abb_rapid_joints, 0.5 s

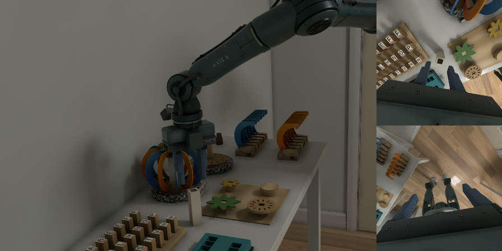R joints 113 29 -81 111 -64 100 -94, 345 -73 406, 0 0 -100, 0 -100 0, 110. L joints 56 106 -92 74 111 -60 -45, 185 711 123, -1 0 -100, -11 -99 0, 42. Torso joints 465. Base. Camera -688 1134 518, 87 -42 -27, -46 -89 -8
T_ROB_R: MoveAbsJ [112.7,29.4,-81.3,111.4,-63.9,100.4,-93.9], vmax, fine, tool0;
T_ROB_R: g_MoveTo 110.0;
T_ROB_L: MoveAbsJ [55.7,106.2,-92.5,73.5,111.1,-59.7,-44.7], vmax, fine, tool0;
T_ROB_L: g_MoveTo 41.6;
Set_torso [465.0];
Set_base [0.0,0.0,0.0];

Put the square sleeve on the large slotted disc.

T_ROB_L: MoveAbsJ [55.4,104.9,-94.1,72.8,111.8,-57.9,-45.3], vmax, fine, tool0;
Set_base [0.0,0.1,0.0];
